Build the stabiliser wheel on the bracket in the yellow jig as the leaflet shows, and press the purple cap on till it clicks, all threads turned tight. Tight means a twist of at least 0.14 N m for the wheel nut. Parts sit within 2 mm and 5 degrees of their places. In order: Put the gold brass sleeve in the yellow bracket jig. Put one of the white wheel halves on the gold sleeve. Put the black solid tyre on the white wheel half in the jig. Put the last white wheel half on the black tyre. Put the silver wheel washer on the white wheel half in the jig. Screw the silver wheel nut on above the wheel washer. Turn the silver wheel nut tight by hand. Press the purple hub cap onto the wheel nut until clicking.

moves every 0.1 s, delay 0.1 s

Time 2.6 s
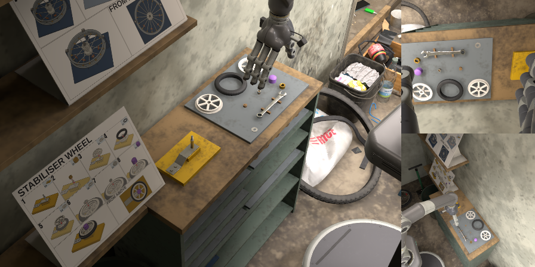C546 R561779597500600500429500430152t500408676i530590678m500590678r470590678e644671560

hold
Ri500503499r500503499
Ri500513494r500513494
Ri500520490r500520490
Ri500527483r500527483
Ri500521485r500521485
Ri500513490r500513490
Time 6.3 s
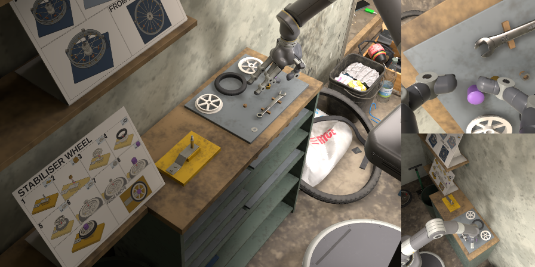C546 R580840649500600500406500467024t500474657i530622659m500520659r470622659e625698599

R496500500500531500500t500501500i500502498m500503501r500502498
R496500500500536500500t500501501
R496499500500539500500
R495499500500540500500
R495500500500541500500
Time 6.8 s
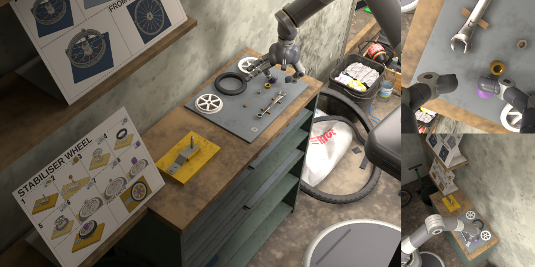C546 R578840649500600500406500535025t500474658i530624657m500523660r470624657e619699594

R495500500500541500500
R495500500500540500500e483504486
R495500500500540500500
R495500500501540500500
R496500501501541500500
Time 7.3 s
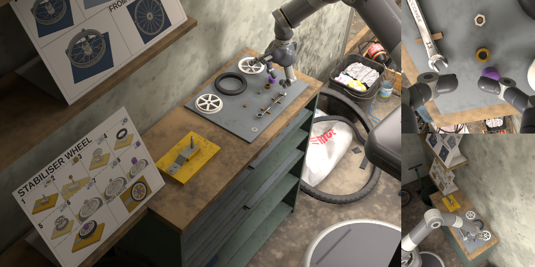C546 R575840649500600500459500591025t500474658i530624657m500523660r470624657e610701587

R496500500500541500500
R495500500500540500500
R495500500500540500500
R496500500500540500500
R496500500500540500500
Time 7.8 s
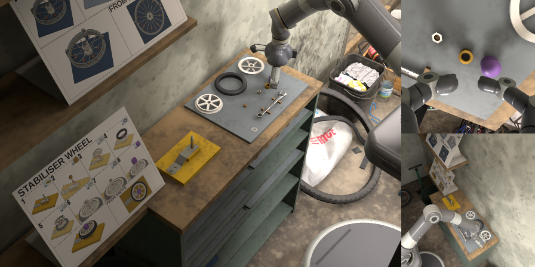C546 R573840649500600500529500596025t500474658i530624657m500523660r470624657e603704582

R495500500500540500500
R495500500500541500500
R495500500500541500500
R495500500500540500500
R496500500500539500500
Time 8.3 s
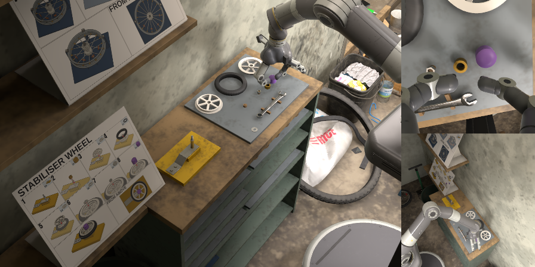C546 R570840649500600500592501540025t500474658i530624657m500523660r470624657e594711574

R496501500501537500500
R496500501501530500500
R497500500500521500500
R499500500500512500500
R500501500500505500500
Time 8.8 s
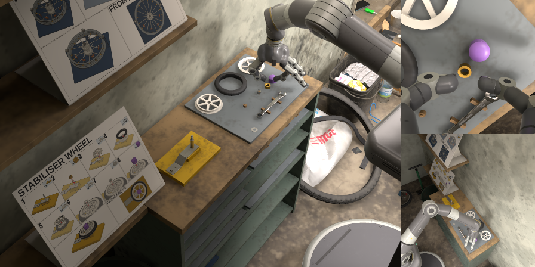C546 R568840649500600500600500491025t500474658i530624657m500523660r470624657e589716570

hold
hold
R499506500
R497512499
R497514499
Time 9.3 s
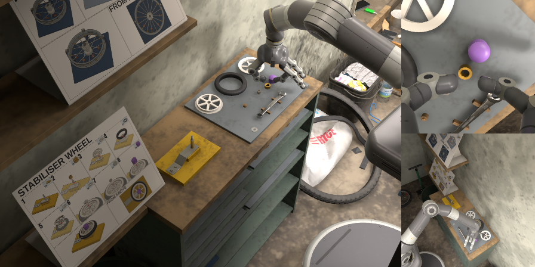C546 R568843649500600500599500490025t500474658i530624657m500523660r470624657e588718570

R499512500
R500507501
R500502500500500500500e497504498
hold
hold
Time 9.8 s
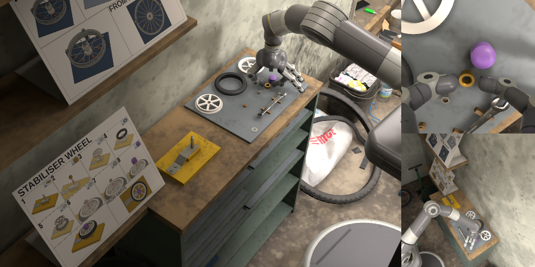C546 R567846649500600500600500490025t500474658i530624657m500523660r470624657e587720570

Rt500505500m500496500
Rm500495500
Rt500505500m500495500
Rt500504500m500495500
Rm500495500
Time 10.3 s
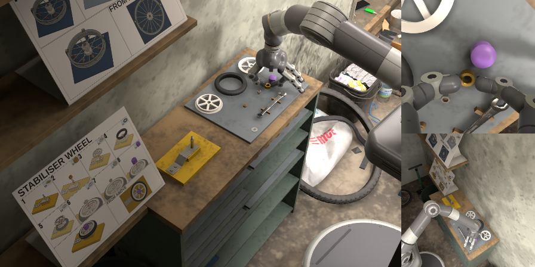C546 R567846649500600500599500490015t500480658i530624657m500518660r470624657e587720570

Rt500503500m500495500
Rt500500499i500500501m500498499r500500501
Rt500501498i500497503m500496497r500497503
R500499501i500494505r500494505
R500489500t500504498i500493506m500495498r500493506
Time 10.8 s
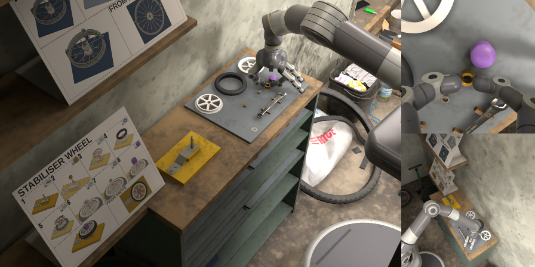C546 R567846649500600500599500490013t500479658i530622659m500516660r470622659e587720570

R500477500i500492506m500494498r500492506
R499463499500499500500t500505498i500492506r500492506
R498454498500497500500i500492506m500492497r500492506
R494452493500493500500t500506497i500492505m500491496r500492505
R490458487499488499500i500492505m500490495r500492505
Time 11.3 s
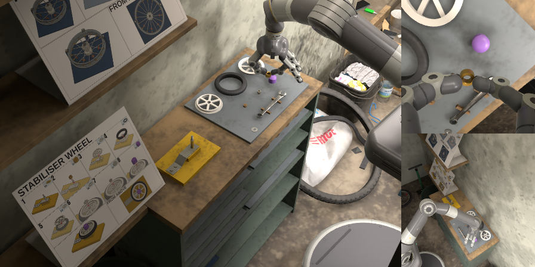C546 R566826648499600501600501495013t500480658i530610668m500516661r470610668e592709565

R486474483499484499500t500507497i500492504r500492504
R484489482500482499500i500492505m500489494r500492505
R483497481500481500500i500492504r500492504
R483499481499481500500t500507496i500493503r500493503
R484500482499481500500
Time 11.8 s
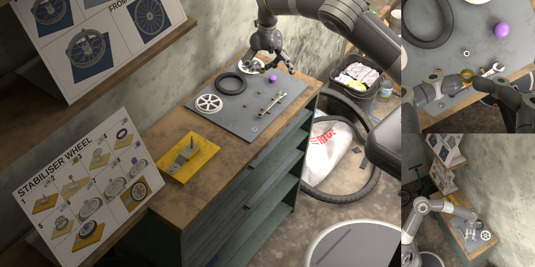C546 R558819638500600500596500529013t500480659i530597675m500516660r470597675e596702560

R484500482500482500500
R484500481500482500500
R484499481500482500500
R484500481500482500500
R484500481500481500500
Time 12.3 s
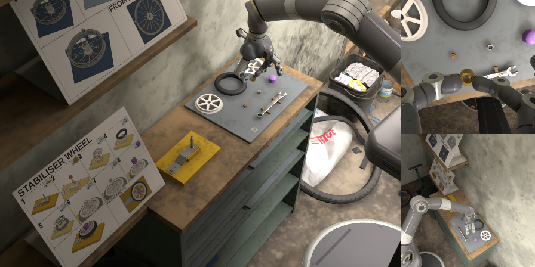C546 R549819628500600500580500560013t500480659i530595676m500516660r470595676e596701556

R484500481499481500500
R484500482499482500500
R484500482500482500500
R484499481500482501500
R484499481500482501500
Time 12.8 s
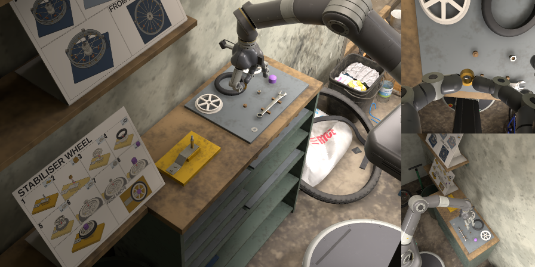C546 R539819617500600500553500585013t500480659i530595676m500516660r470595676e597700554

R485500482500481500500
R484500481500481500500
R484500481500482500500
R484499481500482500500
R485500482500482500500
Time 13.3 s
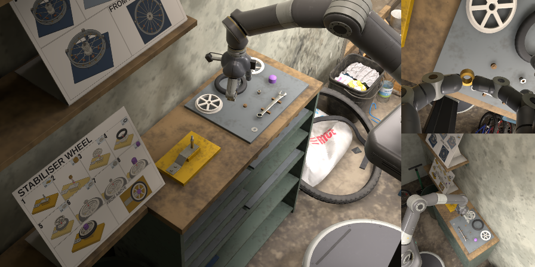C546 R531819607500600500520500598013t500480659i530595676m500516660r470595676e596700552

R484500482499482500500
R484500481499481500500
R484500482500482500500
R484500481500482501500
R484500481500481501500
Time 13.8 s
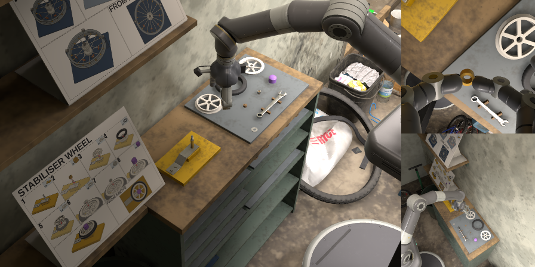C546 R522819596500600500484500599013t500480659i530595676m500516660r470595676e595701551

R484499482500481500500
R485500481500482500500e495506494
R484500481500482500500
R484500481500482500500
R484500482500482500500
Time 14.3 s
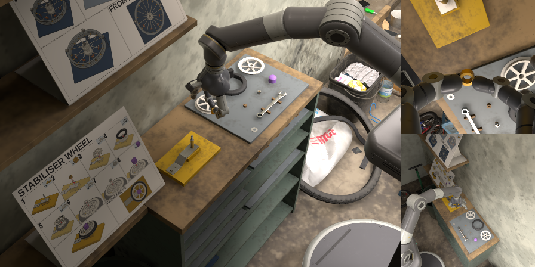C546 R513819586500600500450500587013t500480659i530595676m500516660r470595676e592705549

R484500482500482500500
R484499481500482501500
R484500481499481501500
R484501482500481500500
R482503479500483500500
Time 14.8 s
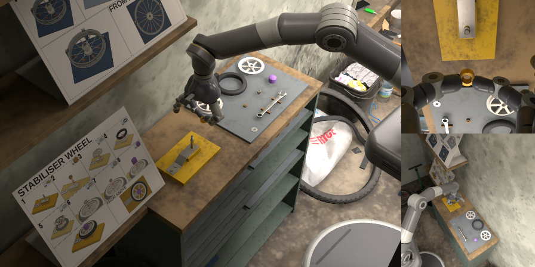C546 R504819576500600500423500564013t500480659i530595676m500516660r470595676e589709548

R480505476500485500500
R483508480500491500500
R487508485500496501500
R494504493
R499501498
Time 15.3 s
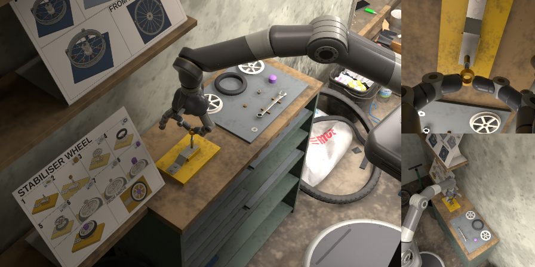C546 R496822567500600500414500551013t500480659i530595676m500516660r470595676e585716546

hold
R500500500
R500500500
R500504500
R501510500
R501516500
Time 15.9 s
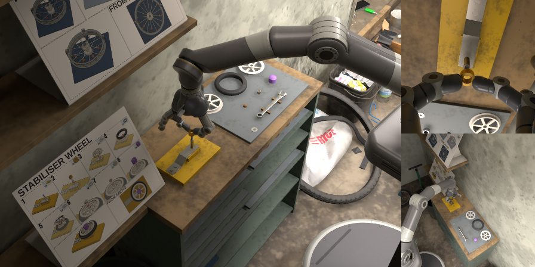C546 R496823567499600500414499551013t500480659i530595676m500516660r470595676e585716546

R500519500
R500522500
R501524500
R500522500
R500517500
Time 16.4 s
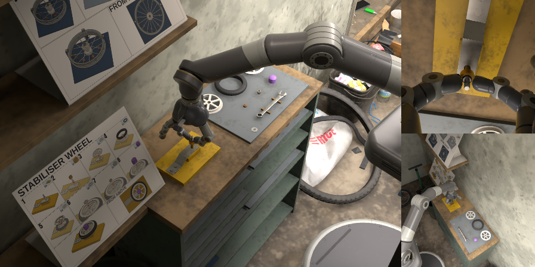C546 R496836567500600500414500551013t500480659i530595676m500516660r470595676e582722546

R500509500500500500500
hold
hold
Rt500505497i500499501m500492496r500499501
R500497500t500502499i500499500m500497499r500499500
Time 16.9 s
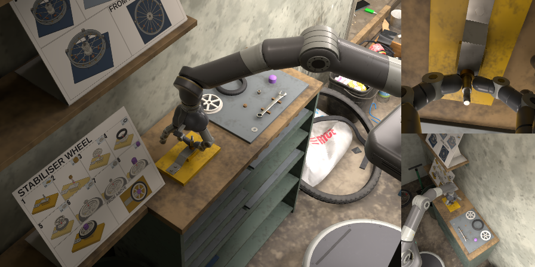C546 R496839567500600500414500551013t500480659i530595676m500516660r470595676e581724546

R500489500t500499500i500500499m500501500r500500499
R500478500t500498500i500501500m500502500r500501500
R500465500t500496500i500501500m500504500r500501500
R501458502500499500500t500491500i500511495m500510500r500511495
R503463509500494500500t500484501i500517491m500517500r500517491
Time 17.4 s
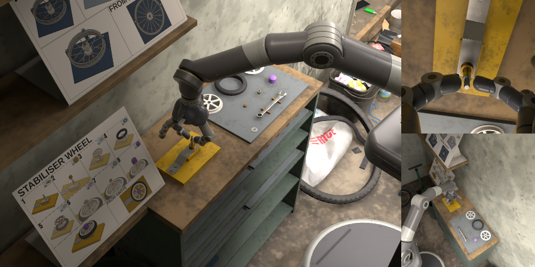C546 R496827567499600500414499551018t500477659i530596675m500519661r470596675e585716546

R505474517500489499500t500483507i500517490m500522512r500517490
R506489524500486499500t500476517i500516489m500520516r500516489
R506500527500483500500t500476515i500513490m500524514r500513490
R507505528500482500500t500480509m500519506
R507504528500483500500i500505496r500505496
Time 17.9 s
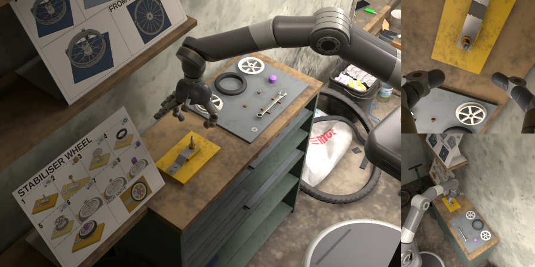C546 R499819578499600500404499528082t500447674i530621660m500552677r470621660e587713554

R507504528500483500500
R506505527500483500500t500498499m500502500
R507505528500483500500
R507505528500483500500
R507504528500483500500t500499500
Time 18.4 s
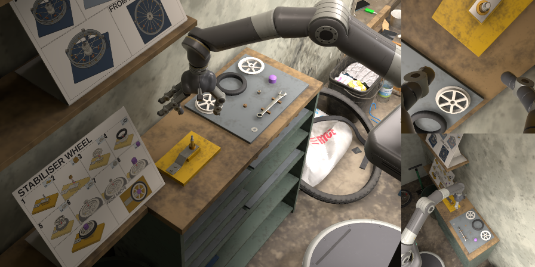C546 R502821593499600500400499494099t500438676i530625657m500560678r470625657e589714564

R507504528500482501500
R507504528500482501500
R507505528500483500500
R507508531500483500500
R507512533500484500500
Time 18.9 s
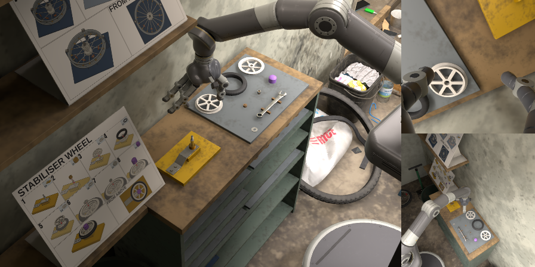C546 R506824608499600499408499461099t500438676i530625657m500560678r470625657e591717575

R508518534500487500500
R508522531500491501500
R506521524500496501500
R504515516
R502507507500500500500
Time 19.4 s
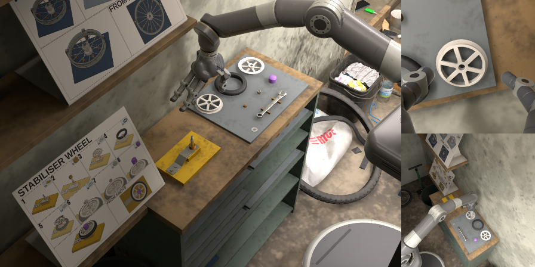C546 R510834624499600499417498445099t500438676i530625657m500560678r470625657e591725585

hold
hold
R500500499
R500502500
R500509500e497504497
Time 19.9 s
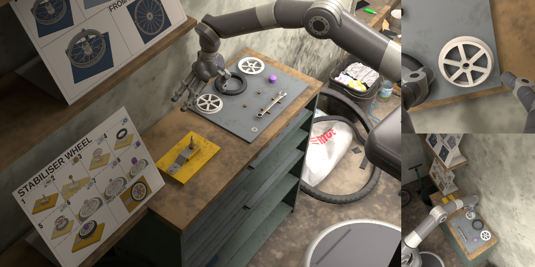C546 R510835625499600499417498445099t500438676i530625657m500560678r470625657e591725585

R500516500
R500518499
R500516500
R500509500
hold
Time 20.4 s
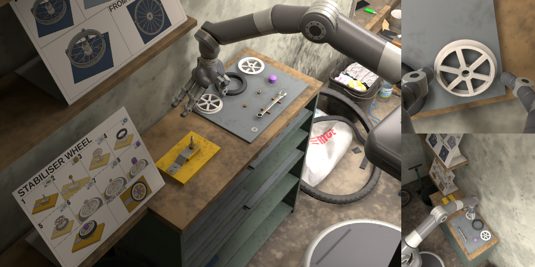C546 R510843625499600499417498445099t500438676i530625657m500560678r470625657e589730585

hold
hold
Rt500509500m500491500
Rt500512500m500487500
Rt500511500m500488500
Rt500501500m500500501
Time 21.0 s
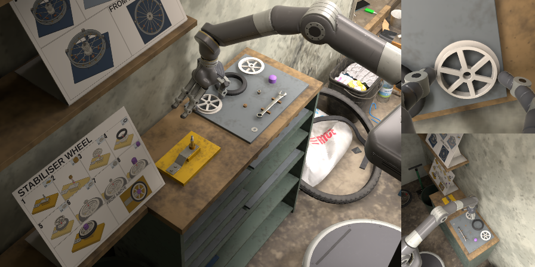C546 R510843625499600499417498445086t500444676i530625657m500553678r470625657e589730585

Rt500498500m500494500
Rt500502500i500496504m500487499r500496504
Rt500507500i500491507m500483498r500491507
Ri500491507m500486499r500491507
R501495500t500512499i500492506m500484498r500492506
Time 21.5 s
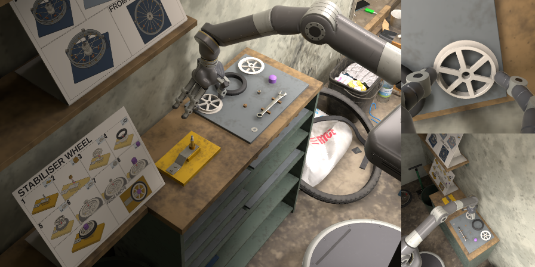C546 R510843625499600499417498445084t500442676i530617664m500549678r470617664e589730585

R501486500i500492506r500492506
R500474500i500492505r500492505
R499463499t500511500i500492505r500492505
R498457493500498500500i500492505r500492505
R497457484500495500500i500492505r500492505
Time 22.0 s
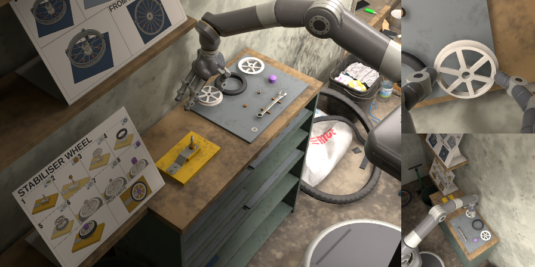C546 R510828624498600499417498444083t500443676i530605671m500549678r470605671e592721583

R494464472500492499500
R491475462500489499500
R489487455500488499500
R489495452500487500500
R488499452500486500500
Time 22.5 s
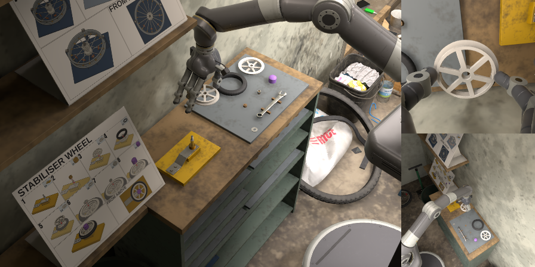C546 R505816603498600499430498428083t500443676i530599675m500549678r470599675e593712573

R489500453500486499500
R489500452499487499500
R489500451500487500500
R489502454500488501500
R490505458500491500500
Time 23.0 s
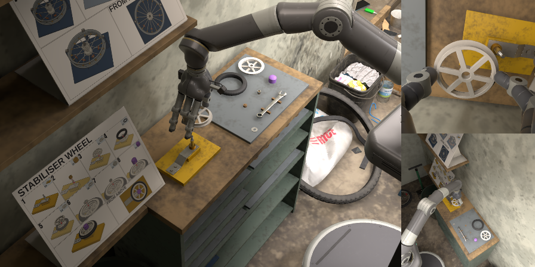C546 R498817577499600499451498413083t500443676i530599675m500549678r470599675e590711563

R493508467500494500500
R495508477
R497505487499499500500
hold
hold
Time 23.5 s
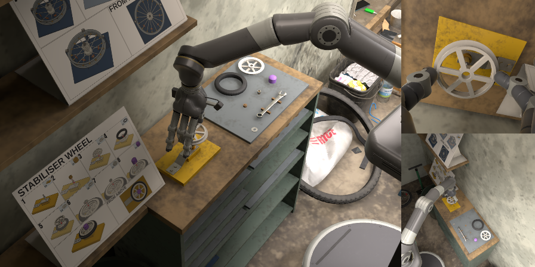C546 R496820566500600499456499410083t500443676i530599675m500549678r470599675e588714558

hold
hold
hold
R500504500500499500500
R500509500
R500513500
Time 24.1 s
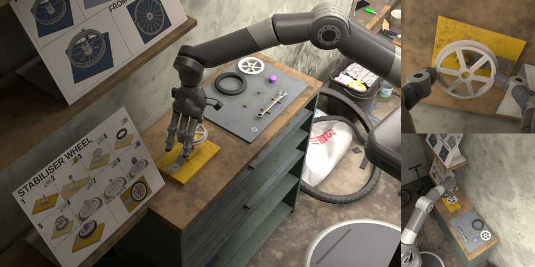C546 R496821566500600498457498410083t500443676i530599675m500549678r470599675e587715559

R500515500
R501518500
R501519500
R500517501
R500514500
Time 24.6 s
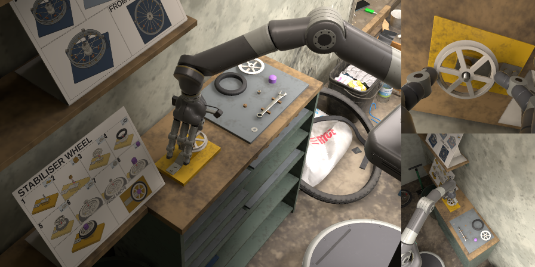C546 R496830566500600498457498410083t500443676i530599675m500549678r470599675e585719559

R500507500
hold
hold
Rt500509500m500488499
R500497500t500503500m500496500
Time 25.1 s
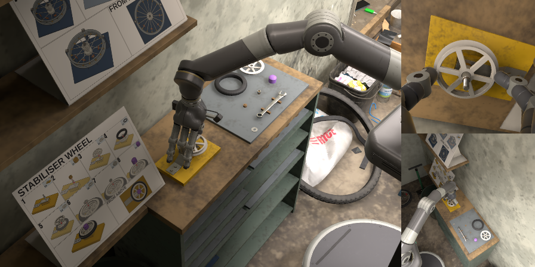C546 R496833566500600498457498410083t500443676i530599675m500550678r470599675e584720560

R500489500t500499500m500501500
R501478501t500498500m500502500
R502467504500499500500t500497500m500503500
R505462510500498500500t500496500m500504500
R511476526500496500500t500488500i500512493m500514500r500512492
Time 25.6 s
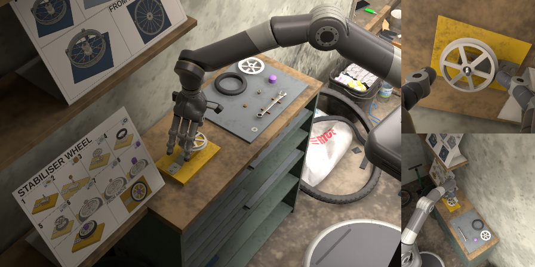C546 R497820568499600498458498409090t500440676i530599675m500553678r470599675e588713560

R517494541500494500500t500480500i500515491m500521500r500515491
R519504549500493500500t500481500i500514491m500521500r500516490
R520505548500493499500t500488500i500509493r500513490e510496521
R521505547500493499500i500506495r500507494e509498520
R520505547500493500500i500505496r500508493
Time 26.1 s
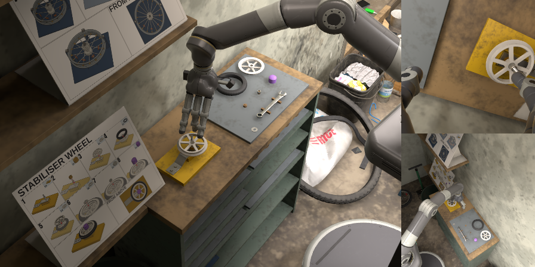C546 R507820592499600498470498405135t500420676i530615665m500578678r470617663e594709572

R520505549500494500500i500506495r500508493
R520505548500494500500r500505496
R520505547500493500500i500505496r500504496
R520505547501493500500i500505496r500502498
R520505549501493500500i500505496
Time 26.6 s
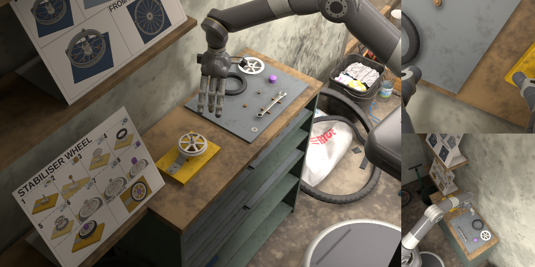C546 R518823619499600498483498401136t500419676i530622660m500578678r470624657e601710585

R520506548500493500500i500503497
R520509547500494500500
R519513546500495500500
R517518540500496500500
R514521534501498500500
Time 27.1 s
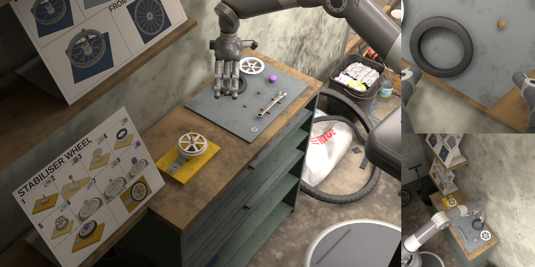C546 R529829644500600497495497400136t500419676i530624657m500578678r470625657e605717598

R510519524501499500500
R506514515
R502507507
R501502502
hold
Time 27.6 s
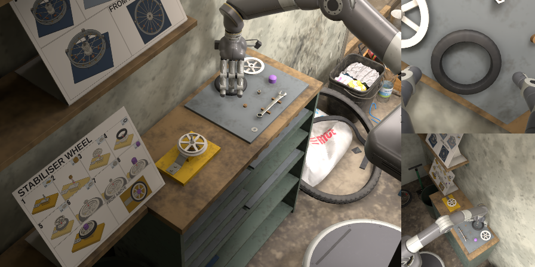C546 R532835651500600498496498400136t500419676i530625657m500578678r470625657e606723603

hold
R500509500
R500517500
R500520500
R500516500
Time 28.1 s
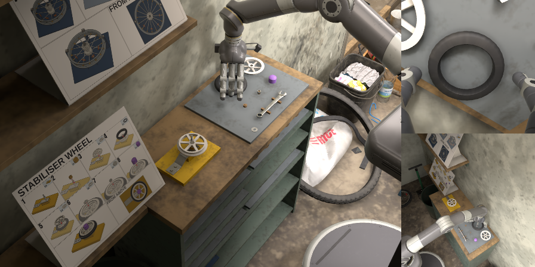C546 R532841651500600498495498400136t500419676i530625657m500578678r470625657e605726604

R500508500
R500502500
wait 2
Rt500509500m500493500
Rt500512500m500489500
Rm500489500
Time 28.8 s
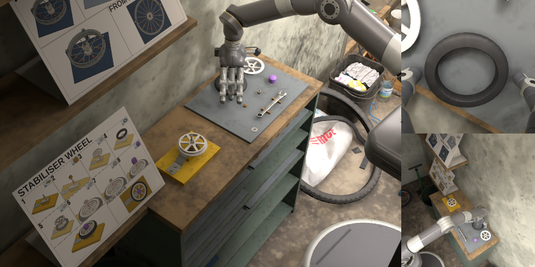C546 R532843651500600498495498400128t500423676i530625657m500574678r470625657e604727604

Rt500502500m500501500
Rt500500501i500498502m500493501r500497502
Rt500505502i500493506m500484502r500493506
Rt500510502i500493506m500479501r500493506
Rt500511502i500492506m500482501r500492506
R500495500t500516501i500492506m500480500r500492506
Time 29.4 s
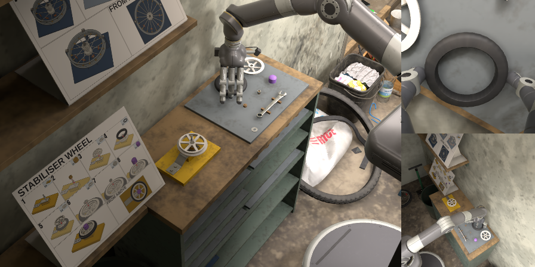C546 R532843651500600499495499400119t500425677i530618662m500567679r470618662e604727604

R500485500i500492506m500480500r500492506
R500471499i500492505r500492505
R500458497i500492505m500478500r500492505
R496453490500501500500t500514501i500492505r500492505
R491456479500502500500i500492505r500492505
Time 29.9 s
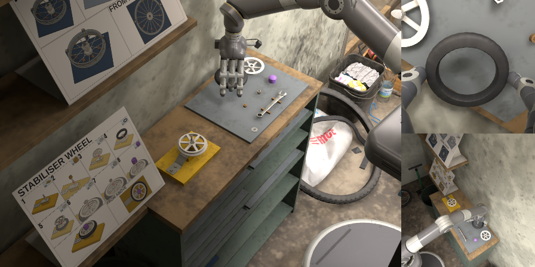C546 R532829651499600499495499400118t500427676i530606671m500568678r470606671e607717600

R486466467500502499500
R482480457499503499500
R480491453499504499500
R480497451500504499500
R480499451500504500500
